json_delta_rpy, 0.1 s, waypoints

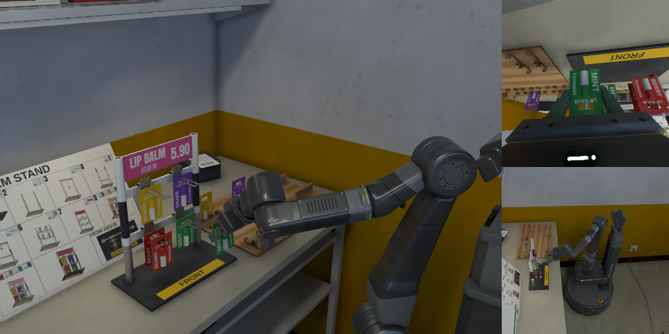R 450 112 106, 66 -13 -74, 14 99 -5, 59. Base. Camera -225 886 708, 56 -73 -38, -79 -61 1

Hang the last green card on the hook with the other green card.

{"arm": {"position": {"x": 9.8, "y": 43.5, "z": 0.6}, "rotation": {"roll": 2.3, "pitch": -4.5, "yaw": 3.6}, "grip": 0.50}, "base": {"forward": -0.1, "left": 0.2, "turn_left": 0.0}}
